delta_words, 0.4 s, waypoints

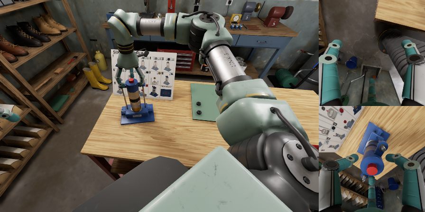R -132 385 505, -2 100 0, 9 0 -100, 73, tips 0 -44 147, 39 23 147, -39 22 147. L -412 245 137, 0 100 0, 82 0 57, 142, tips 0 82 147, 71 -41 147, -71 -41 147. Base. Head -35 48. Camera 640, 0 74 67, 100 0 0

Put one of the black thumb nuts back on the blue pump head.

R right 7 up 67 away 2 tipaway 0 close 28t500516498i485491498m516491498 L right 1 tipaway 0 B500500500
